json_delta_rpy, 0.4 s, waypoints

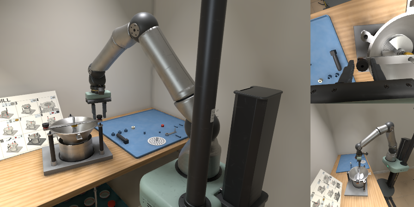R 555 123 201, 0 0 -100, 19 98 0, 37. Base. Camera -352 550 567, 72 -63 -29, -65 -76 2

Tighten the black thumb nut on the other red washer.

{"arm": {"position": {"x": 0.1, "y": 0.3, "z": -0.4}, "rotation": {"roll": 0.0, "pitch": 0.0, "yaw": -0.2}, "grip": 0.00}, "base": {"forward": 0.0, "left": 0.1, "turn_left": 0.0}}
